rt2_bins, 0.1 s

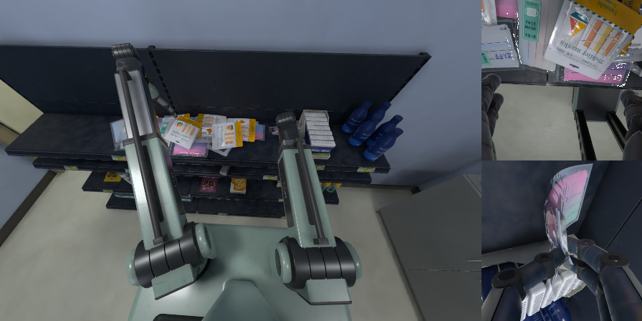R 621 -207 124, 60 -30 -75, 80 30 52, 0, tips 0 -4 144, 12 8 149, -12 8 149. L 586 410 218, 0 0 -100, 0 -100 0, 126, tips 0 75 145, 12 -74 147, -12 -74 147. Camera 30 4 713, 55 3 -84, 5 -100 0

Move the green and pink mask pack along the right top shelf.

0 120 128 118 128 140 128 255 128 128 128 128 128 128 128 128 128 128 128 128 128 128 128 0 128 128 128 128 128 128 128 128 128
